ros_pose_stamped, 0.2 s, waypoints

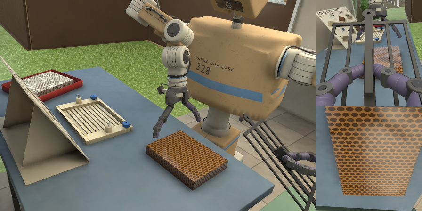R 375 37 110, 4 23 -97, -98 17 0, 126, tips 0 -98 129, 0 97 132. L 389 367 192, 7 -99 -15, -99 -5 -11, 5, tips 0 11 145, 0 -11 146. Base. Camera 1019 427 570, -71 -54 -45, -64 77 9
right_pose: {position: {x: 0.3751, y: 0.0370, z: 0.1102}, orientation: {x: -0.638, y: 0.761, z: 0.076, w: 0.092}}
right_gripper: {position: 0.1261}
right_thumb: {thumb_x: 0.0000, thumb_y: -0.0982, thumb_z: 0.1295}
right_index: {index_x: 0.0000, index_y: 0.0968, index_z: 0.1321}
left_pose: {position: {x: 0.3887, y: 0.3666, z: 0.1919}, orientation: {x: 0.522, y: -0.548, z: 0.502, w: 0.418}}
left_gripper: {position: 0.0049}
left_thumb: {thumb_x: 0.0000, thumb_y: 0.0105, thumb_z: 0.1448}
left_index: {index_x: 0.0000, index_y: -0.0110, index_z: 0.1456}
base: {forward: 0.0000, left: 0.0000, turn_left: 0.000}

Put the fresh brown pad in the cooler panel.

right_pose: {position: {x: 0.3756, y: 0.0359, z: 0.1099}, orientation: {x: -0.638, y: 0.761, z: 0.077, w: 0.092}}
right_thumb: {thumb_x: 0.0000, thumb_y: -0.0984, thumb_z: 0.1285}
right_index: {index_x: 0.0000, index_y: 0.0987, index_z: 0.1315}
left_pose: {position: {x: 0.3894, y: 0.3656, z: 0.1916}, orientation: {x: 0.522, y: -0.549, z: 0.502, w: 0.418}}
left_gripper: {position: 0.0000}
left_thumb: {thumb_x: 0.0000, thumb_y: -0.0166, thumb_z: 0.1294}
left_index: {index_x: 0.0000, index_y: 0.0295, index_z: 0.1173}
base: {forward: -0.0024, left: 0.0231, turn_left: 0.009}
